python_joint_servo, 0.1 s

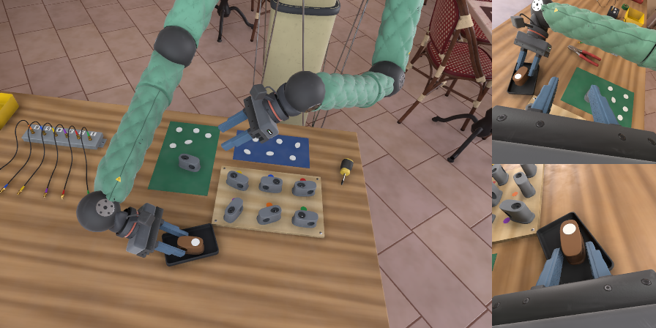R joints 41 23 -11 42 -102 92 -102, 917 -394 24, 3 80 -59, 100 -4 0, 38. L joints 31 -1 -42 93 -131 68 -32, 734 -297 222, 14 -80 -58, -98 -17 0, 50. Torso joints 867. Camera 1296 -288 801, -64 5 -77, -1 100 7
right.servo_j([0.708, 0.409, -0.189, 0.725, -1.786, 1.600, -1.773])
right.gripper.move(0.038)
left.servo_j([0.536, -0.017, -0.731, 1.621, -2.282, 1.189, -0.553])
left.gripper.move(0.050)
torso.move(0.867)

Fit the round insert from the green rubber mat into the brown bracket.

right.servo_j([0.710, 0.431, -0.186, 0.747, -1.774, 1.623, -1.757])
